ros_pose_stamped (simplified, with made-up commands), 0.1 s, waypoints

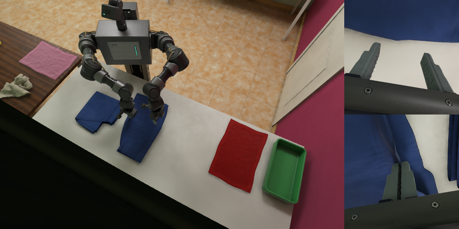R 542 28 46, -4 -8 -100, -46 -88 9, 2. L 606 233 137, 0 0 -100, -89 46 0, 65. Base. Camera 1158 307 1272, -45 2 -89, 2 100 1
right_pose: {position: {x: 0.5425, y: 0.0277, z: 0.0463}, orientation: {x: 0.971, y: -0.237, z: -0.011, w: 0.042}}
right_gripper: {position: 0.0023}
left_pose: {position: {x: 0.6059, y: 0.2328, z: 0.1366}, orientation: {x: 0.520, y: -0.854, z: 0.000, w: 0.001}}
left_gripper: {position: 0.0647}
base: {forward: 0.0000, left: 0.0000, turn_left: 0.000}

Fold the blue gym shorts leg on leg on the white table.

right_pose: {position: {x: 0.5425, y: 0.0277, z: 0.0461}, orientation: {x: 0.970, y: -0.241, z: -0.011, w: 0.042}}
right_gripper: {position: 0.0000}
left_pose: {position: {x: 0.6057, y: 0.2335, z: 0.1366}, orientation: {x: 0.522, y: -0.853, z: 0.001, w: 0.002}}
base: {forward: 0.0000, left: 0.0000, turn_left: 0.001}
